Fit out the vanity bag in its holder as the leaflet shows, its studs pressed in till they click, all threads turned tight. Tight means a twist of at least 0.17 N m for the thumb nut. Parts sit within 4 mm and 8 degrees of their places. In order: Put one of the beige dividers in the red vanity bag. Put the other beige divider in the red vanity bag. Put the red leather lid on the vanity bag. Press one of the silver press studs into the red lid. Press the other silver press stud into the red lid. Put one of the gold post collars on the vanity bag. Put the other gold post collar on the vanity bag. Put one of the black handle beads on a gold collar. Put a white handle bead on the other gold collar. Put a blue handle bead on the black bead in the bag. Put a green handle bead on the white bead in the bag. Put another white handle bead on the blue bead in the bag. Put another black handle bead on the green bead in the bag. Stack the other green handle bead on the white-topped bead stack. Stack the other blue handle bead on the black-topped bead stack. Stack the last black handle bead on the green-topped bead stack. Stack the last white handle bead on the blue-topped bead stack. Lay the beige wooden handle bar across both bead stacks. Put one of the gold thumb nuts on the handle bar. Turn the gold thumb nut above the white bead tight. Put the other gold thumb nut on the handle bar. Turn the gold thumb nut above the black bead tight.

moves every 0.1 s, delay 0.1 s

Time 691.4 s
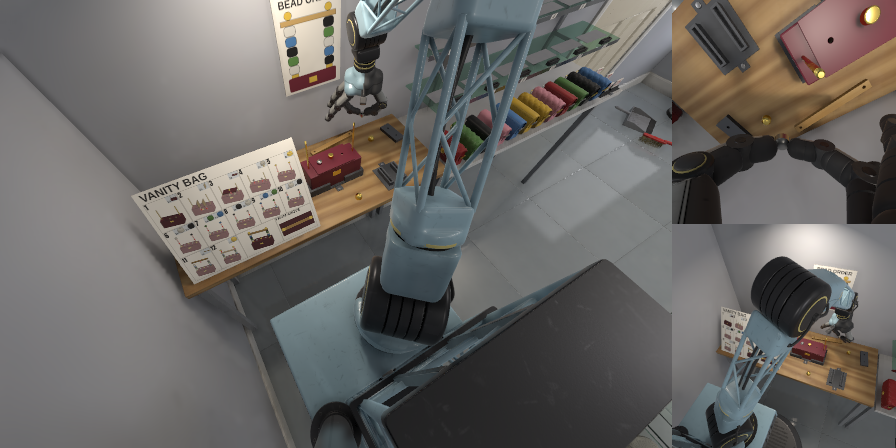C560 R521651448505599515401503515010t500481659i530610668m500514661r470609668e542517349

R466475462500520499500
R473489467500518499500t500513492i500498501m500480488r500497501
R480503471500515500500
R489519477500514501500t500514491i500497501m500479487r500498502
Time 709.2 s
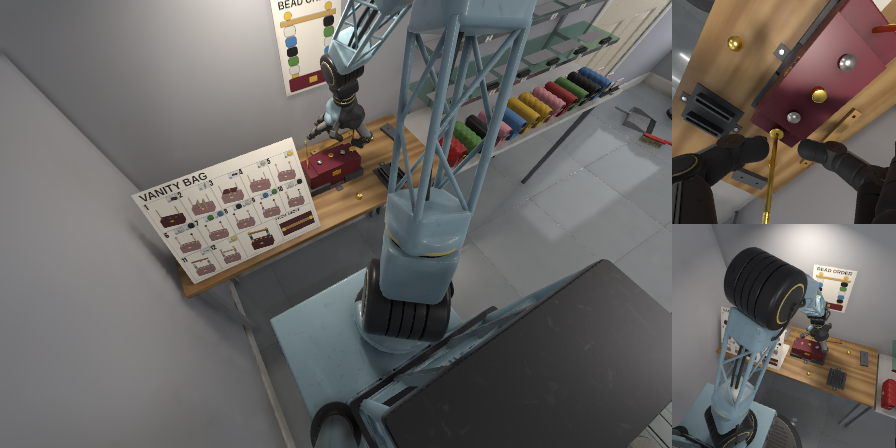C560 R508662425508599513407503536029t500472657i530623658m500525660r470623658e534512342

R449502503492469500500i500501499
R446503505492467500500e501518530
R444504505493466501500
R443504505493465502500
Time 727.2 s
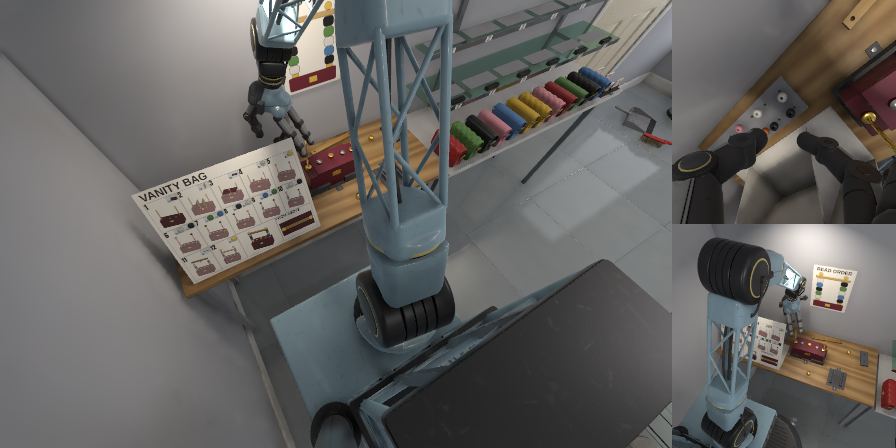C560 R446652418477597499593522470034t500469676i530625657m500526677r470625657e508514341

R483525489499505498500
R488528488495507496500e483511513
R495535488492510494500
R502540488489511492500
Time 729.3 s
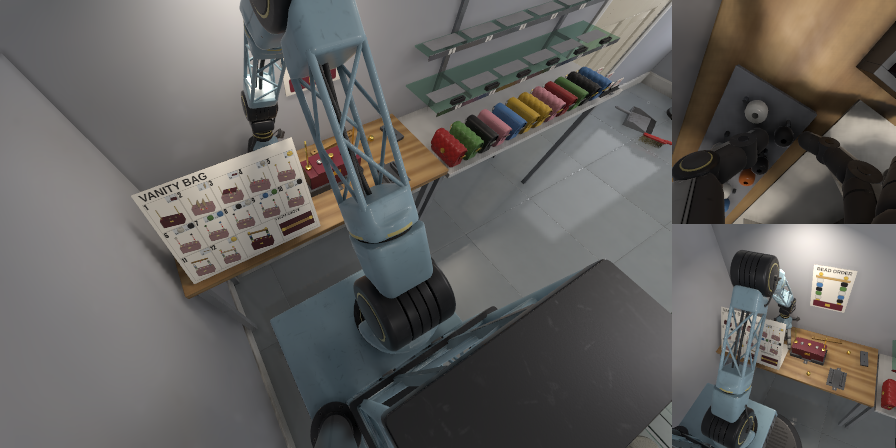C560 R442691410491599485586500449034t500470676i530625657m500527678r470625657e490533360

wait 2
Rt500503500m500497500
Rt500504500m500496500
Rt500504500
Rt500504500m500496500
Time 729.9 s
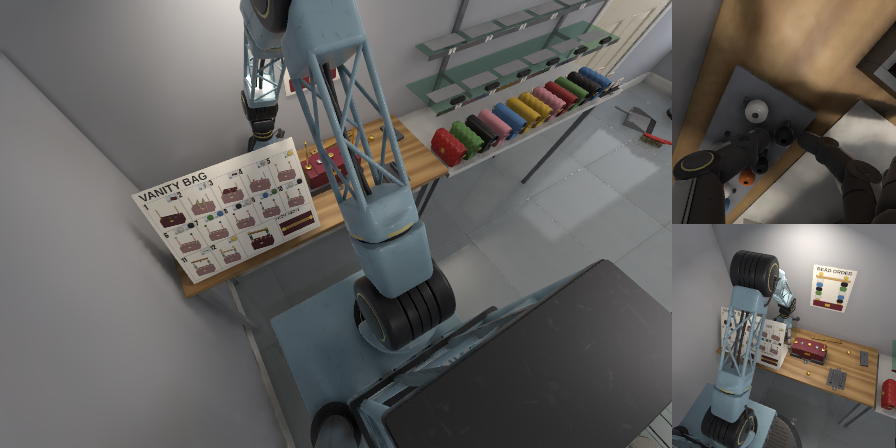C560 R442691410491599485586500449029t500473676i530625657m500524678r470625657e490533360

Rt500504500m500496500
Rt500504500m500496500
Rt500504500m500496500
Rt500502499m500497499
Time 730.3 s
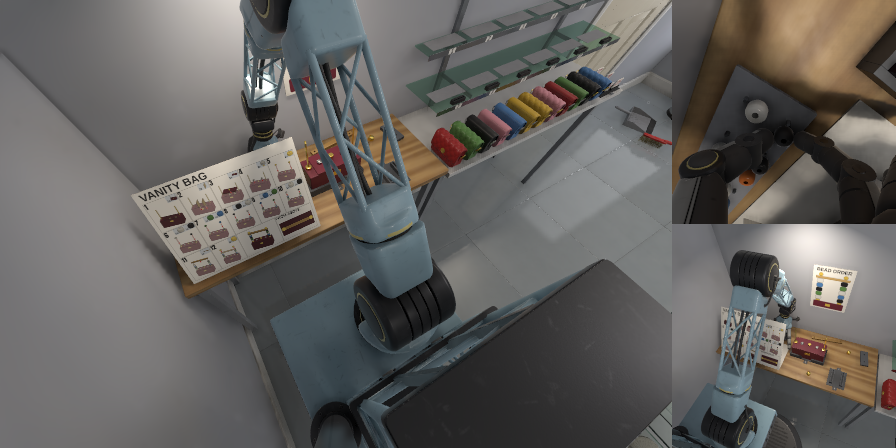C560 R442691410491599485586500449021t500476676i530625657m500521678r470625657e490533360

Rt500506498i500496504m500489496r500495505
Rt500512495i500493506m500481492r500493506
R500496500t500513495i500493506m500479491r500493506
R500487500t500514495i500492506r500492506
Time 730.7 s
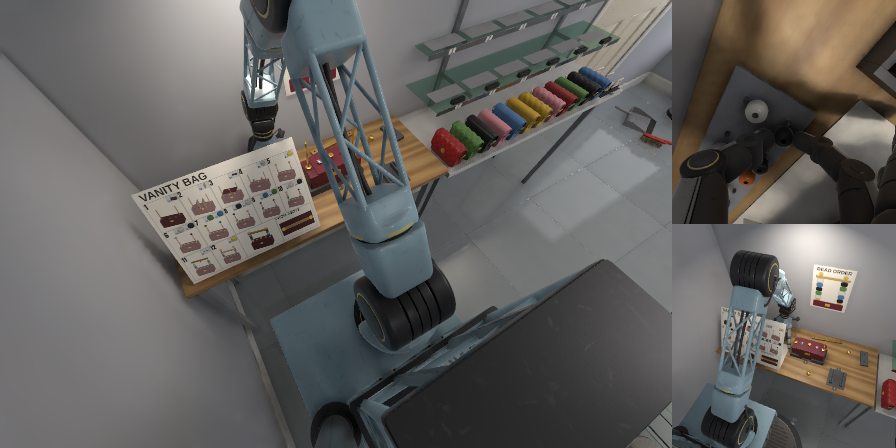C560 R442691410491599485586500449018t500478675i530620661m500519677r470620661e490533360

R500477501i500492506m500480492r500492506
R499470503502500500500i500492506r500492506
R498464507504500501500i500492505r500492505
R498457508506500502500i500492505r500492505
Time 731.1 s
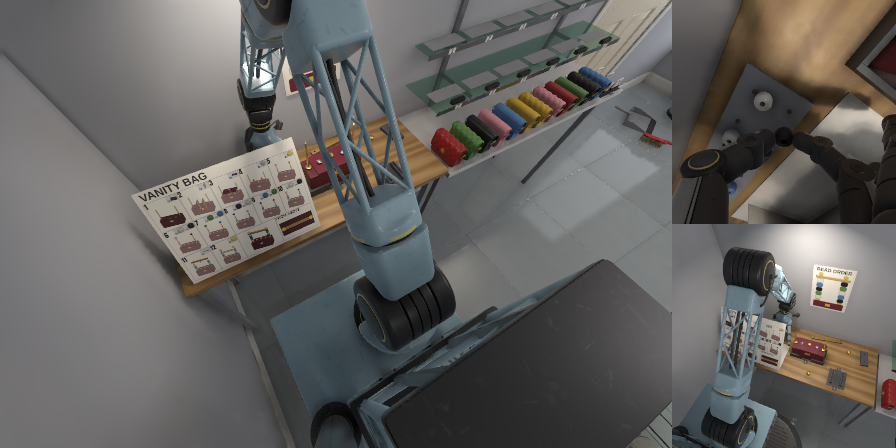C560 R441679411490599488586502449018t500478675i530610668m500519677r470610668e492527353

R498450511508500503500i500493504r500492505
R496445513511499506500i500492504r500492505
R497447516512498507500
R503454518511497506500i500494503
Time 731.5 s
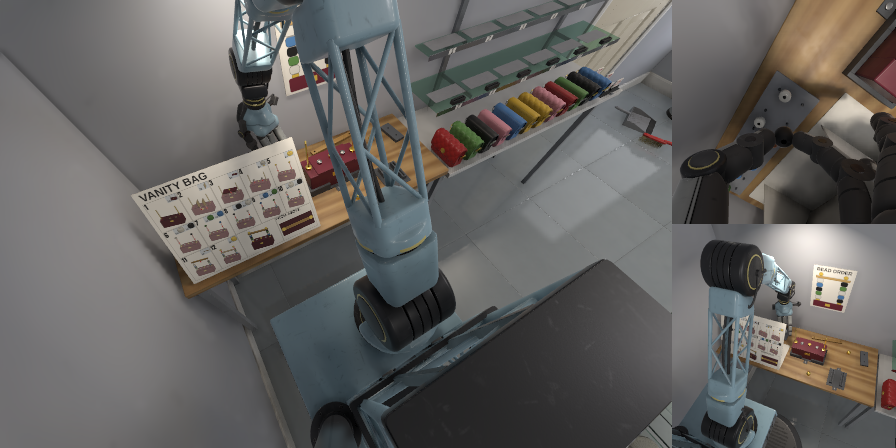C560 R440660416484599500586514450018t500478675i530602673m500519677r470602674e497518343

R510462518508497504500i500494503r500499500e521486483
R517467516505497502500e520489488
R527467514501498500500e519491490
R535467511497500498500r500497501
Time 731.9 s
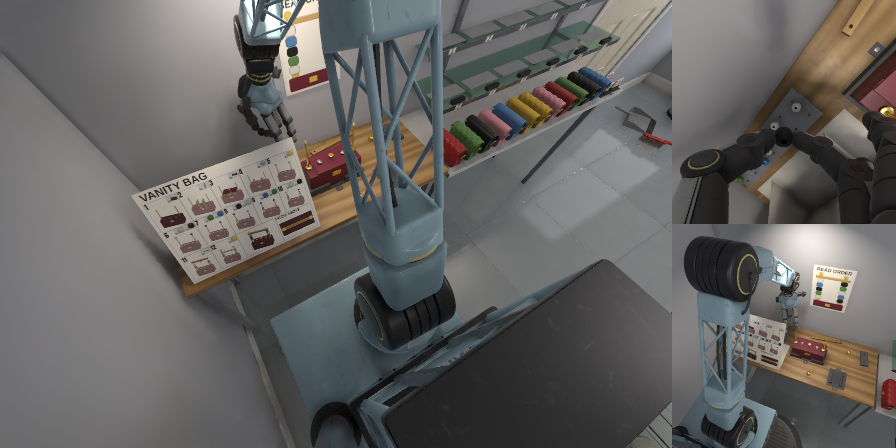C560 R445644423479597510587523456018t500478675i530596676m500519677r470599675e506512334

R544471508495500497500
R552477507494499496500
R559485506493499496500r500497501
R563492506492498496500
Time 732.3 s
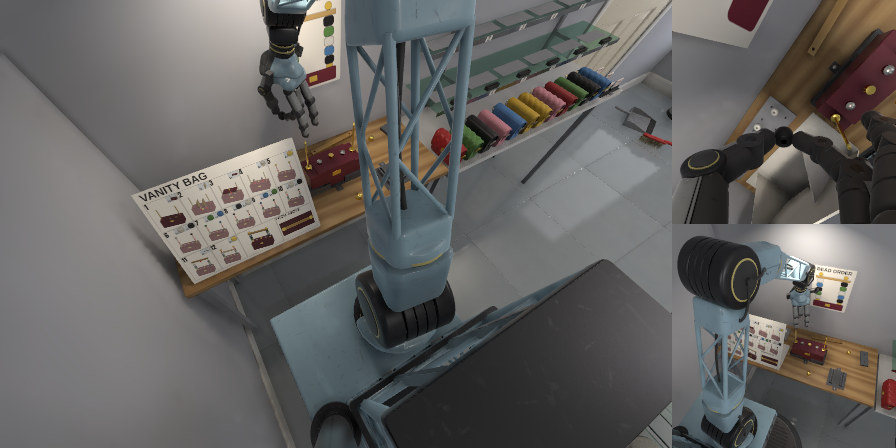C560 R464632426484599503588516455018t500478675i530595676m500519677r470597675e513509331

R566495506492498496500
R567496507493497496500
R566498506493497496500
R565501506493497497500
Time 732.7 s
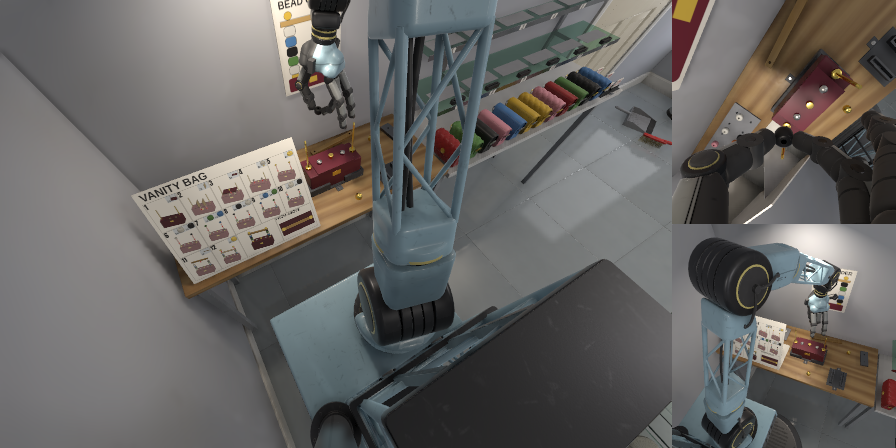C560 R492630429489599493590507457018t500478675i530595676m500519677r470594676e519509332

R557505506494498497500
R544510505496498497500
R527514502497499498500e508506513
R514517501
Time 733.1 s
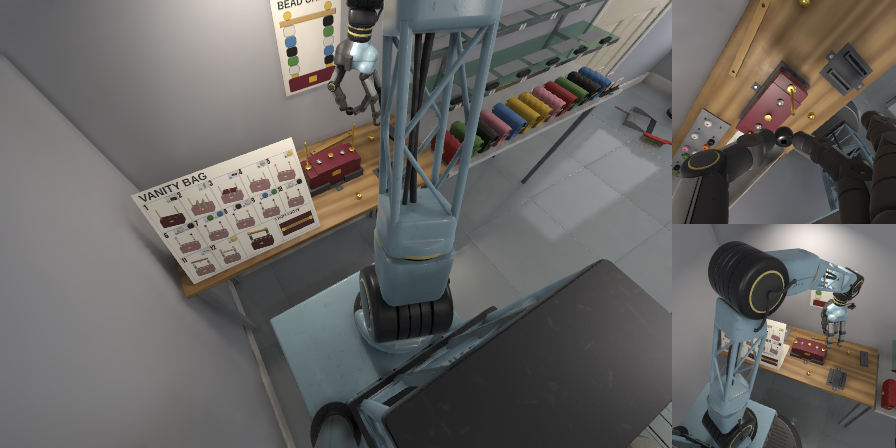C560 R515633431492598485592501460018t500478675i530595676m500519677r470594676e525511339

R506515501
hold
hold
hold
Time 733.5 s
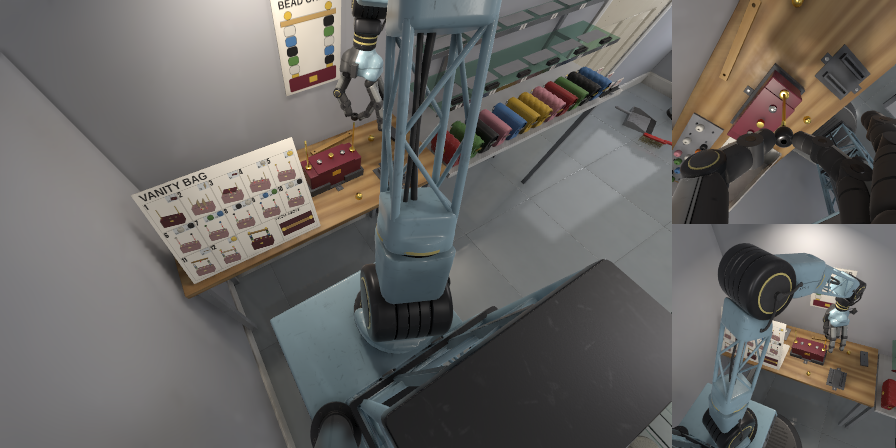C560 R516637431492598484592501460018t500478675i530595676m500519677r470594676e526512341

hold
R499505500500499499500
R500509500
R500509500
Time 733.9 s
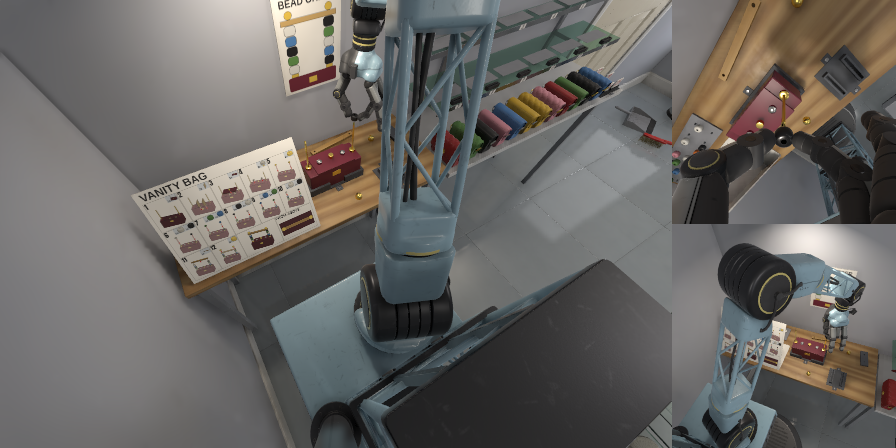C560 R516638431493598484592500460018t500478675i530595676m500519677r470594676e525512342

R500507500
R500506500
R500506500
hold
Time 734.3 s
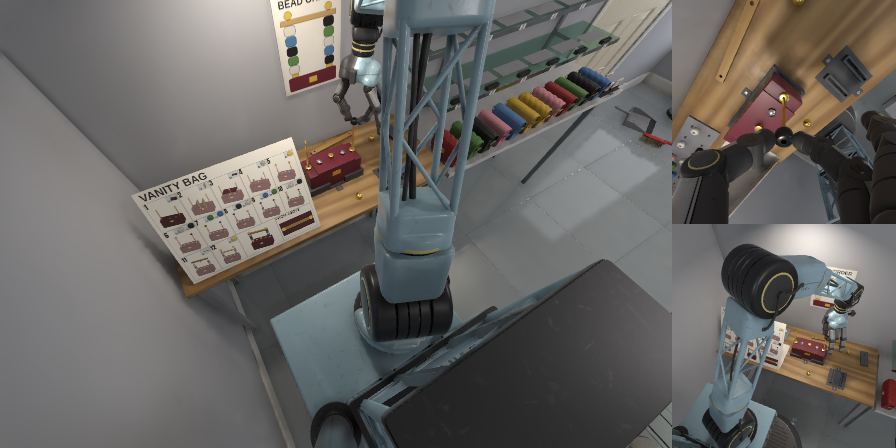C560 R516642431494598484592500461018t500478675i530595676m500519677r470594676e525513343

R500501500
hold
R500500500
R500501500
R500511500
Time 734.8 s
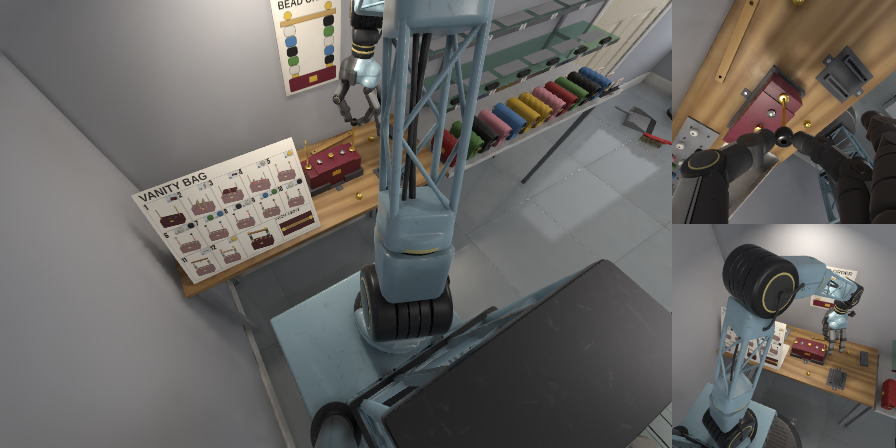C560 R516642431493598484592500460018t500478675i530595676m500519677r470594676e525514344

R500523500
R500532500
R500535499
R500536499
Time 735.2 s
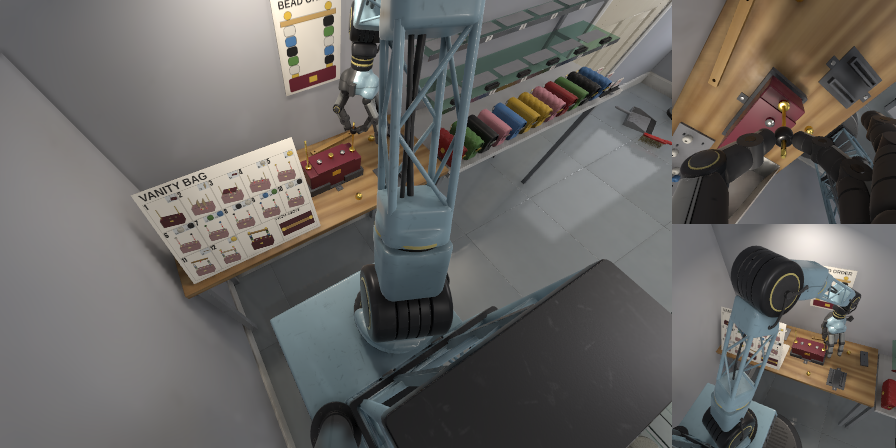C560 R516654431493598484592500461018t500478675i530595676m500519677r470594676e524517349

R500535500
R500529500
R500522499
R500512499
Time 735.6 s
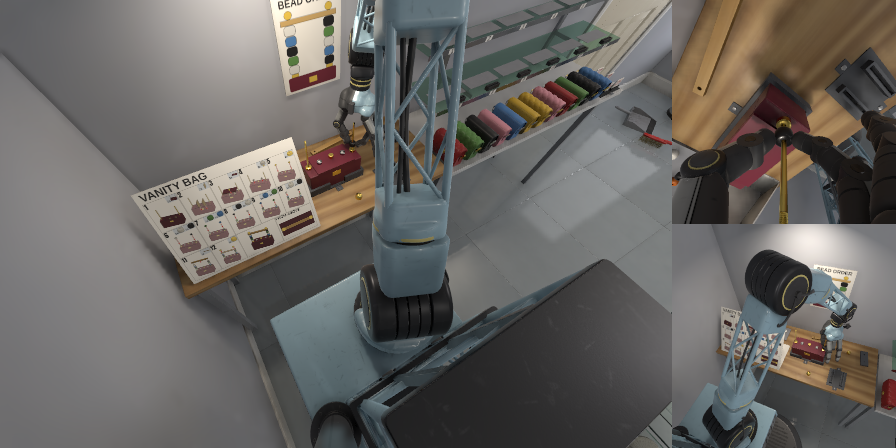C560 R516667431493598484592500461018t500478675i530595676m500519677r470594676e523521356

hold
hold
hold
Rt500509497m500485495
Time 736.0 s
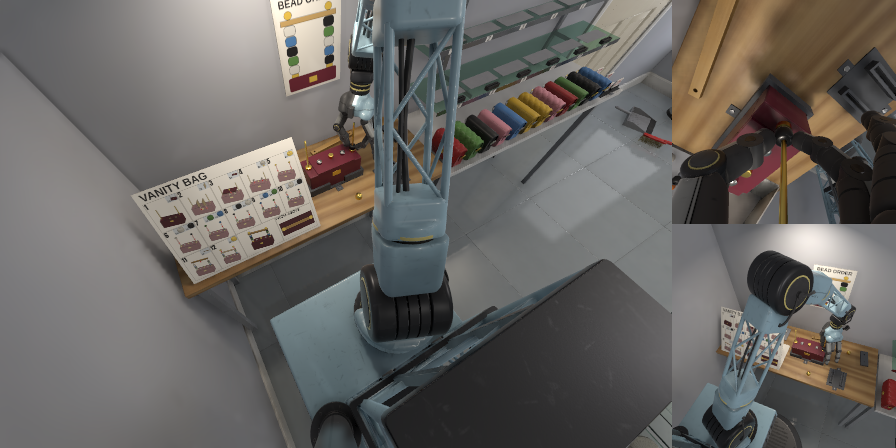C560 R516668431493598484592500460018t500478675i530595676m500519677r470594676e523522357

R500499500t500503499m500495498
R501498500t500499500m500500499
Rm500501500
R500498500t500499500
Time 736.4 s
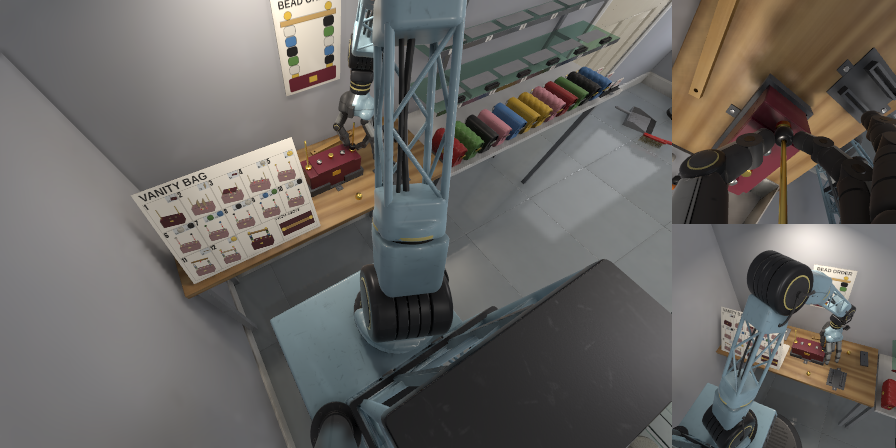C560 R516667431493599484592500460021t500477675i530595676m500521677r470594676e523521356

R500496500t500499500
R499490499t500497500m500502500
R498484497t500494500i500510495m500506500r500510495e504492489
R493479493501500500500t500494500i500517491r500517491
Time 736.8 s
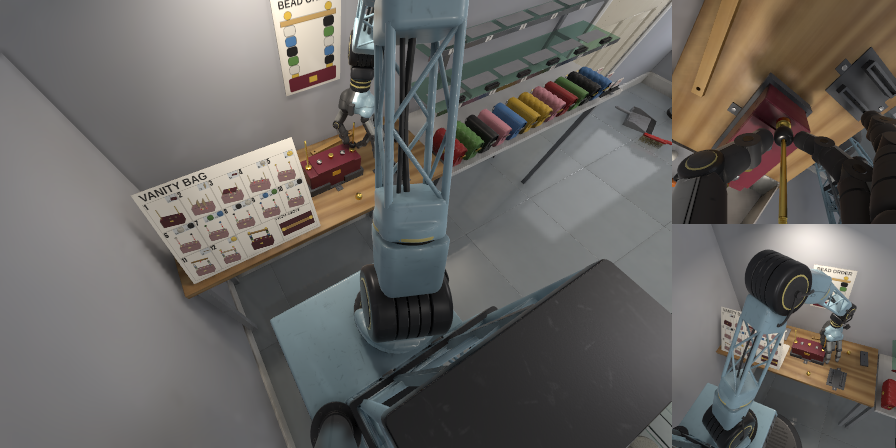C560 R516664430494599484592500460026t500474675i530597676m500523678r470596676e524520354

R486476488503499501500t500496500i500519489r500517491
R472473485504499501500i500516489r500516489
R459472485505499500500i500511491r500514489
R448471488506498500500i500510492r500511491
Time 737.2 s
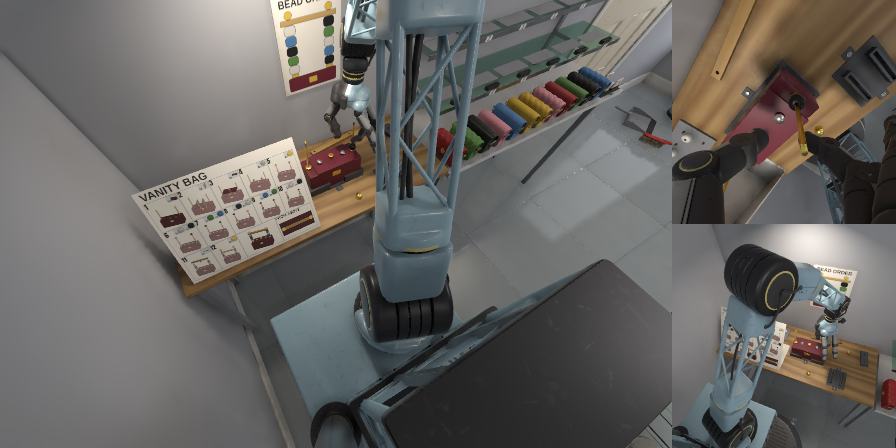C560 R507654426493599489592502461034t500470675i530616664m500527678r470614665e523515345

R442471490507497501500i500507494
R440472494507496501500r500504497
R439474496507496501500
R438476497507496501500i500503497
